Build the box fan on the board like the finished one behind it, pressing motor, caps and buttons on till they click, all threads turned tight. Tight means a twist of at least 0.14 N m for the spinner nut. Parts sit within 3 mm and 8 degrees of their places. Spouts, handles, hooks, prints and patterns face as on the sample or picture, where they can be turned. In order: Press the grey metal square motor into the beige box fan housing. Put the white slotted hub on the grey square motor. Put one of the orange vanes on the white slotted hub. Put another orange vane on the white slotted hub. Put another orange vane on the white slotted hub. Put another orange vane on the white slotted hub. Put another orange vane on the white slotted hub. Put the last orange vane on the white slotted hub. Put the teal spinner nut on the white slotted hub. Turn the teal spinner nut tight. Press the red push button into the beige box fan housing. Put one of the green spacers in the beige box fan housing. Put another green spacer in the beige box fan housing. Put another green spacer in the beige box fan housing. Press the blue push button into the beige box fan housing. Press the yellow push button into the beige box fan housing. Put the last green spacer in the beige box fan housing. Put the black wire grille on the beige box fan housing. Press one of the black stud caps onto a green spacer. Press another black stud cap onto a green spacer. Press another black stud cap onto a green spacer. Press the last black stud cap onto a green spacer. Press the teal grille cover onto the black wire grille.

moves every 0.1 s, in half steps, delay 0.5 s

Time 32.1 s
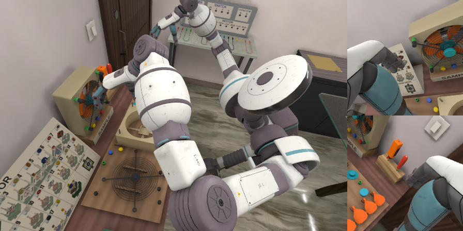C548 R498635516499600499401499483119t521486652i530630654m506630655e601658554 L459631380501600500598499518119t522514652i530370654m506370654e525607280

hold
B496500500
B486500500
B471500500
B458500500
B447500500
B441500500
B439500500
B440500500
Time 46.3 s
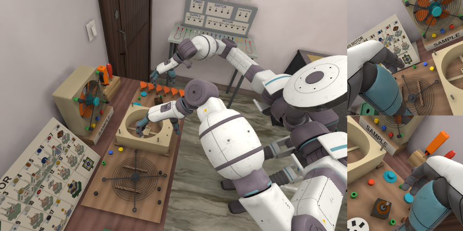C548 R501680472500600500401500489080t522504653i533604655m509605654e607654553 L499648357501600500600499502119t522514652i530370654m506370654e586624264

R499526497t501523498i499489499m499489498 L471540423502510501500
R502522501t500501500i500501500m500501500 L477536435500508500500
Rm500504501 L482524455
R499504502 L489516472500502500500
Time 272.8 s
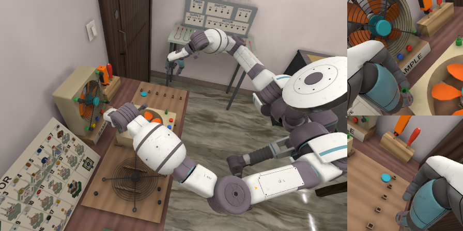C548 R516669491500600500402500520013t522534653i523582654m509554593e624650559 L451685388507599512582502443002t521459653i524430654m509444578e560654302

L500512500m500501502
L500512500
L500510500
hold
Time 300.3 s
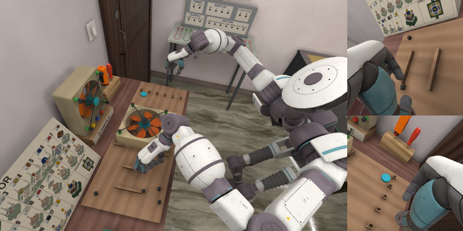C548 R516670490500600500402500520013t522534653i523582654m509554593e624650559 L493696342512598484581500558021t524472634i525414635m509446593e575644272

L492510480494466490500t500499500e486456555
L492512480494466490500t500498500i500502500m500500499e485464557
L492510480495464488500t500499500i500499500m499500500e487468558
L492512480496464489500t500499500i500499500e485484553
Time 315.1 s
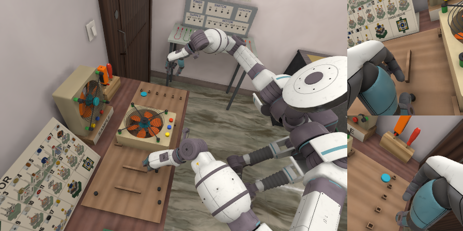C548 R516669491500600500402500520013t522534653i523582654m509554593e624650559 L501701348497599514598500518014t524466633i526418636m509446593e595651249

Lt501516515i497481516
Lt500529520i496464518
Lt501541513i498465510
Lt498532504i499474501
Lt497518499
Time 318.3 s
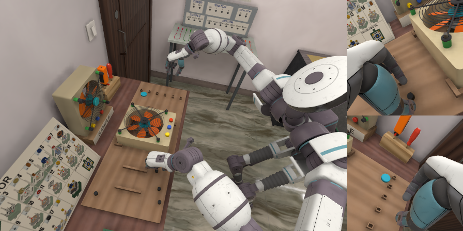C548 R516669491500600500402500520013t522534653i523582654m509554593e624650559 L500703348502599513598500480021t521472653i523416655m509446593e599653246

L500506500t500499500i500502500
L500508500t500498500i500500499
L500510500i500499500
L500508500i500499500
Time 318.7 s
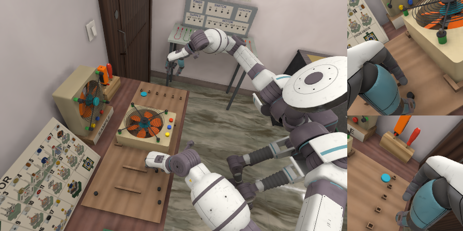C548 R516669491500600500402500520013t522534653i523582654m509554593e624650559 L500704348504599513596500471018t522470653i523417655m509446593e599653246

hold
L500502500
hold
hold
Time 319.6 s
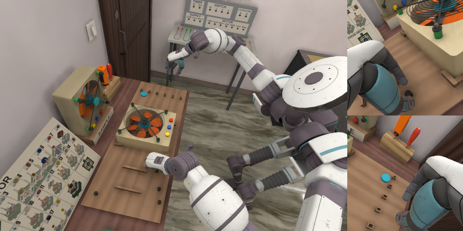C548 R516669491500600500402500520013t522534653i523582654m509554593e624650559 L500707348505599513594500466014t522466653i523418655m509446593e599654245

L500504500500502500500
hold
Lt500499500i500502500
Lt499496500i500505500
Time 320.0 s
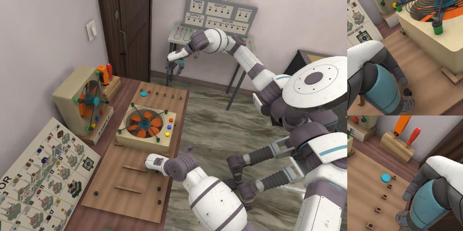C548 R516669491500600500402500520013t522534653i523582654m509554593e624650559 L500710348505599513594500466014t522466653i523418655m509446593e599656245

hold
Lt500496500i501505500
Lt500496500i500505500
Lt500496500i500505500
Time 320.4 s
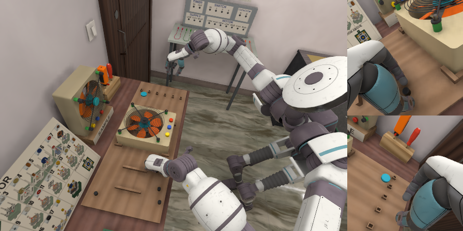C548 R516669491500600500402500520013t522534653i523582654m509554593e624650559 L500711348505599513594500465014t522466653i523418655m509446593e599657245

Lt500496500i501505500
Lt500499500
Lt501497499i501504499m500500499
Lt501492497i501508497m500500496
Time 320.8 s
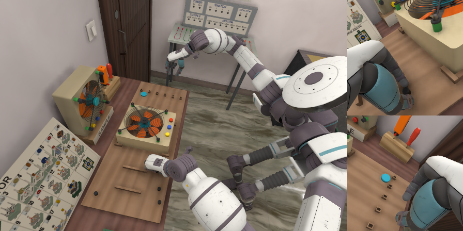C548 R516669491500600500402500520013t522534653i523582654m509554593e624650559 L500711348505599513594500465007t521462653i524423655m509446593e599657245

Lt501488496i501511496
Lm500500496
Lm500500496
Li502511497m500500496
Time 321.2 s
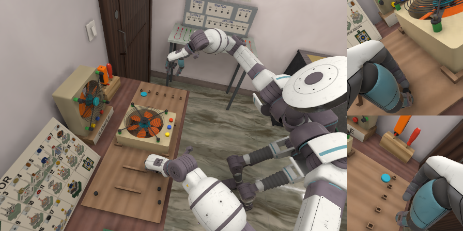C548 R516669491500600500402500520013t522534653i523582654m509554593e624650559 L500711348505599513594500465003t521460653i524427655m509446593e599657245

Lm500500496
L500496500
L499478502m500500496e501484498
L497454505e496474503
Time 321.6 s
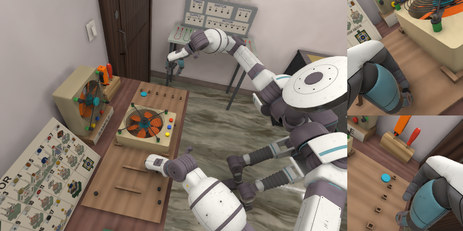C548 R516669491500600500402500520013t522534653i523582654m509554593e624650559 L500711348505599513594500465001t521458652i524428655m509446589e599657245

L491430518t502490497m500500496e484464514
L484416537500502500500e471460526
L473420558m500499498e454462544
L466432572500502500500e442466558
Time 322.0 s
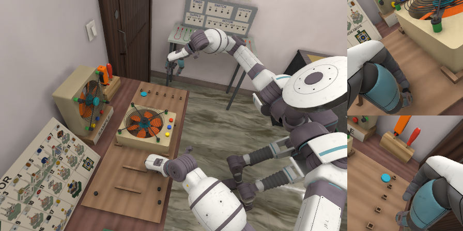C548 R516669491500600500402500520013t522534653i523582654m509554593e624650559 L500710348505599513594500465001t521458652i525428655m509446584e599657245

L461444583500502500500e437466569
L458454589500504500500e436474575
L455462594e437476581
L455470594500502500500t503490497m500499499e440480584
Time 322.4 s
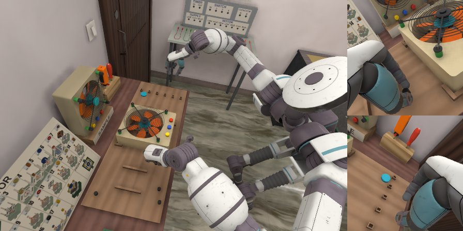C548 R516669490500600500402500520013t522534653i523582654m509554593e624650559 L498695353505599513594500465001t521458652i525428655m509446580e596650248

L455474596499502502500e443484588
L454480598499502502500e449486589
L453482599501504503500e450486596
L454484598e457486595
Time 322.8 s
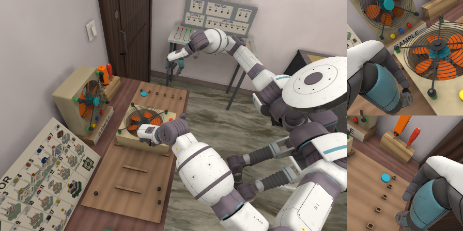C548 R516669491500600500402500520013t522534653i523582654m509554593e624650559 L489683372506599513593500463001t521458652i525428655m509445579e583643262

L455494598499502502500
L453494599499502502500
L453500599
L451502598501502503500e472502609
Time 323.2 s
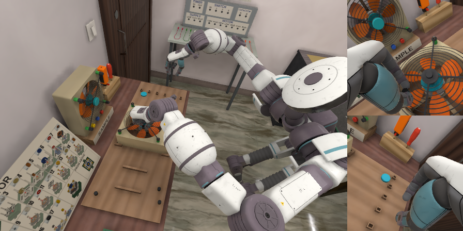C548 R516669491500600500402500520013t522534653i523582654m509554593e624650559 L479678392506599512592499461002t522458652i525428655m509444578e570639281

L457508590501502503500e480500602
L463512578501502503500e486506591
L474514552e491510563
L486524524e495516529
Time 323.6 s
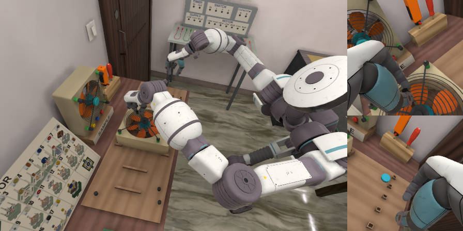C548 R516669491500600500402500520013t522534653i523582654m509554593e624649559 L469676414507599512591498459002t522458652i525428655m509444578e561637304

L493516505e497510505
Le498504499
hold
hold
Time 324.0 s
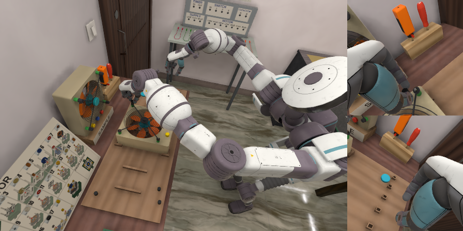C548 R516669491500600500402500520013t522534653i523582654m509554593e624650559 L460678432507599512590499457002t522458652i525428655m509444578e556638326

hold
L501504503
L503504508
L504504511
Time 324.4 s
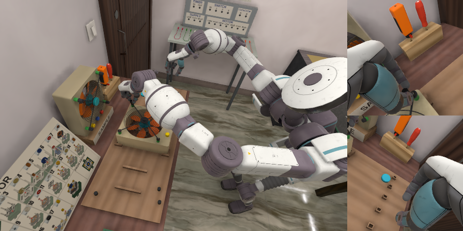C548 R516669490500600500402500520013t522534653i523582654m509554593e623651559 L459680434506599512590500457002t522458652i525428655m509444578e556640330

L504504511
L504508506
L502510501
L500512500
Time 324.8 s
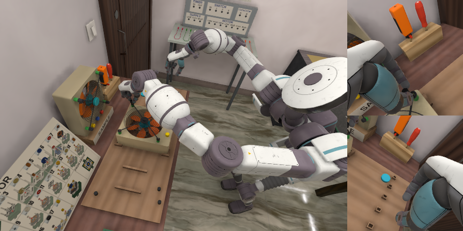C548 R516669491500600500402500520013t522534653i523582654m509554593e623651559 L459681434506599512591500457002t522458652i525428655m509444578e555640330

L500512500501500498500
L500512500
L500510500
hold
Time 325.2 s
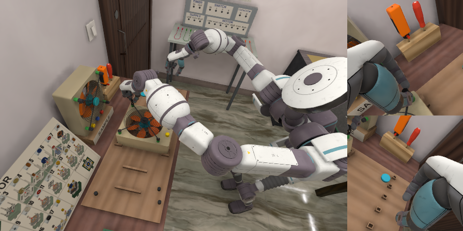C548 R516669491500600500402500520013t522534653i523582654m509554593e623651559 L460682436506599512590500457002t522458652i525428655m509444578e555641331

hold
Lt502491498i501509497
Lt501496500i501504499
Lt500501500i500499500
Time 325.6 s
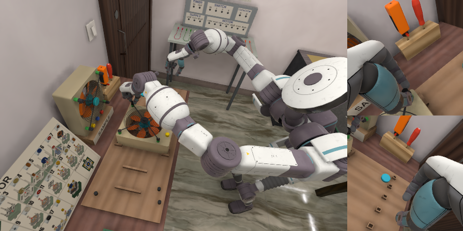C548 R516669491500600500402500520013t522534653i523582654m509554593e623651559 L460684436507599512590499457002t522458652i525429655m509444578e555642331

hold
Li500499500
Lt500501500i500499500
Lt500502500i499498500
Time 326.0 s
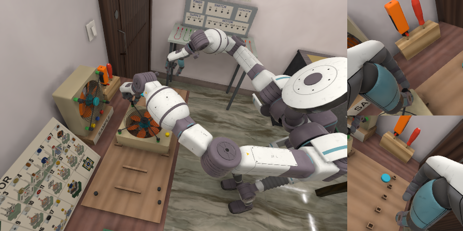C548 R516669491500600500402500520013t522534653i523582654m509554593e623651559 L460684436506599512590499457002t522458652i525429655m509444578e555642331

Lt500507500i499492500m500500502
Li499492500m500500505
Lm500502509
Lt500500501i499498500m500502510
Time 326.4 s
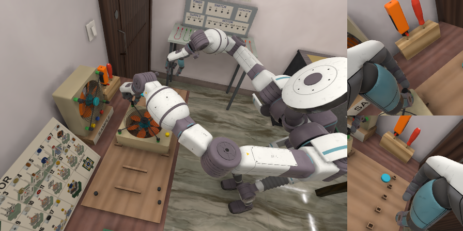C548 R516669491500600500402500520013t522534653i523582654m509554593e623651559 L460685436507599512590499457004t522460653i525427655m509444578e555642331

L500490500
L501480498m500500503
L510476494m500500503e503482490
L517478488e504484478
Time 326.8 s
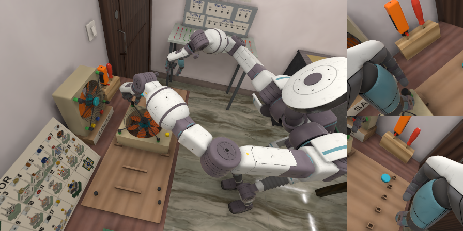C548 R516669491500600500402500520013t522534653i523582654m509554593e623651559 L460685436507599512590499457014t522466653i524420655m509444582e555643331

L523486485e504488470
L524498483e504496466
L517502488e504498473
L507506495500500500500e502502487
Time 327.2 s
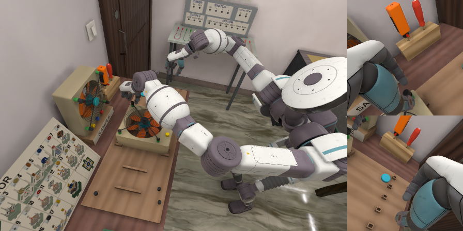C548 R516669491500600500402500520013t522534653i523582654m509554593e623651559 L460682436507599512590499457013t522466654i523418655m509446590e555642331

L503510499e500506496
L502520501e499512497
L500522500e499512497
L500530500e498514499
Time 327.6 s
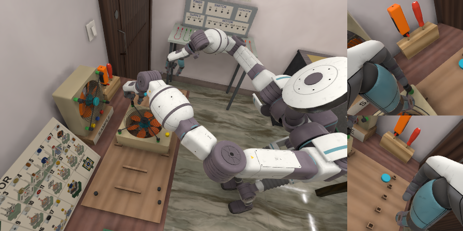C548 R516670490500600500402500520013t522534653i523582654m509554593e624650559 L465680433506599512591500457013t522466654i523418655m509446592e556639325

L500536500e498516499
L500544500i500498500e497518501
L500546500e496518503
Lm500500501e498514504
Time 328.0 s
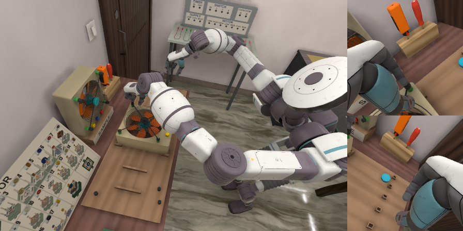C548 R516669491500600500402500520013t522534653i523582654m509554593e624650559 L465681432505599513591501458012t522466654i523419655m509446592e556640323

L497524501i500498502
L497498501
L499492502i499497502
L499494502
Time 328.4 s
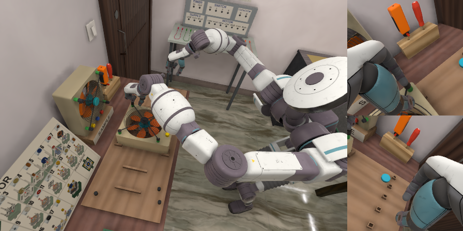C548 R517669490500600500402500520013t522534653i523582654m509554593e624650559 L465682432503599514591503458012t522466654i523420654m509446592e556641322

Li500500499
L503496499i500501499
hold
L504492488
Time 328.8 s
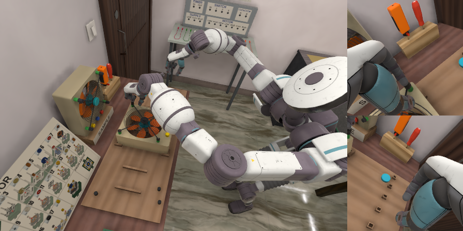C548 R516670491500600500402500520013t522534653i523582654m509554593e624650559 L465681432505599513591501457013t522466654i523418655m509446593e556640322

L509482473t500501500e509482469
L520478443502496501500i500499500
L529484414502494501500
L536498397500494500500
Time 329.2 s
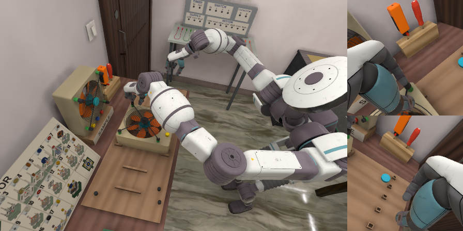C548 R516669491500600500402500520013t522534653i523582654m509554593e624650559 L466680432506599512590500457013t522466654i523418655m509446593e556640323

L537502395498494499500e532496395
L537506395499494497500e538494396
L538506396499494497500e540500402
L538508396499492497500e542508407
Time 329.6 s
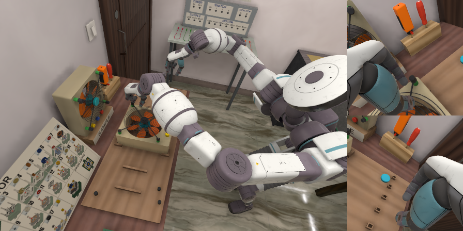C548 R516669491500600500402500520013t522534653i523582654m509554593e624649559 L469677424505599513591501459014t522466654i523418655m509446593e558637316

L538512396501492498500e549506406
L537512395501494498500
L537512395499494497500
L537520398499492497500e554514422
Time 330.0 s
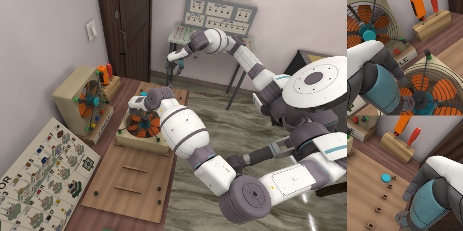C548 R516669491500600500402500520013t522534653i523582654m509554593e624650559 L476678402504599513593501463014t522466654i523417655m509446593e565637294

L535520399498492499500e562510421
L535520399498492499500e564512425
L537524400499492497500e568516427
L537528400501494498500e571520430
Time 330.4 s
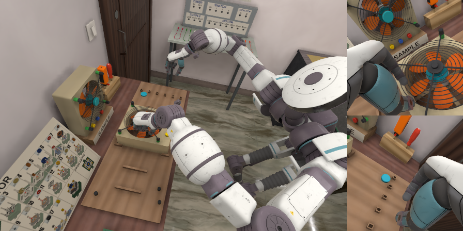C548 R516669491500600500402500520013t522534653i523582654m509554593e624650559 L485680380504599514595501468014t522466654i523417655m509446593e575638273

L536534402499494497500e570520436
L534542405498492499500e569522443
L531550411500494500500e569528447
L526558426501494498500e559526458
